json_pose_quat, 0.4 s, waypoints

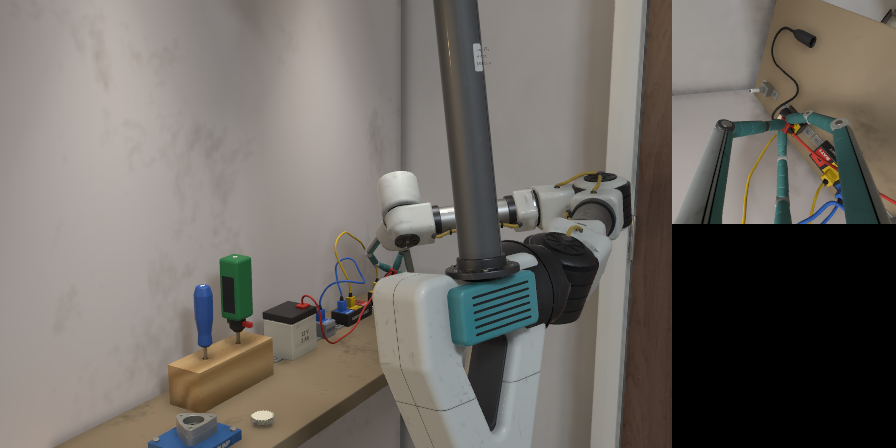R 663 -468 93, 54 -47 -70, -12 77 -62, 7, tips 0 -4 194, 12 2 197, -12 4 197. Base. Camera -611 755 590, 75 -62 -22, -64 -77 -2
{"arm": {"position": [0.663, -0.468, 0.093], "rotation": [0.245, -0.148, 0.910, -0.301], "gripper": 0.007, "thumb": [0.000, -0.004, 0.194], "index": [0.012, 0.002, 0.197], "middle": [-0.012, 0.004, 0.197]}, "base": [0.000, 0.000, 0.000]}

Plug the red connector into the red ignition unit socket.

{"arm": {"position": [0.666, -0.455, 0.105], "rotation": [0.292, -0.018, 0.936, -0.197], "gripper": 0.020, "thumb": [0.000, 0.005, 0.191], "index": [-0.022, -0.006, 0.181], "middle": [0.022, -0.006, 0.181]}}
